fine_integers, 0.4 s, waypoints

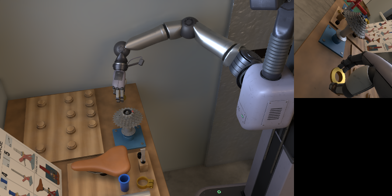R 551 -256 79, 1 0 -100, 27 96 0, 33, tips 13 17 104, 20 62 105, 5 63 105, -8 36 47. Base. Camera 563 873 1044, -8 -75 -65, -99 11 -1
55125,-25637,7883,4214,31040,-19,3311,1265,1690,10446,1991,6201,10523,528,6322,10523,-850,3568,4699,0,0,0

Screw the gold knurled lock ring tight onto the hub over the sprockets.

54230,-15865,18700,-3825,30938,237,1812,1350,2686,10254,1987,5701,10463,523,5901,10433,-848,3571,4690,21,5,-1
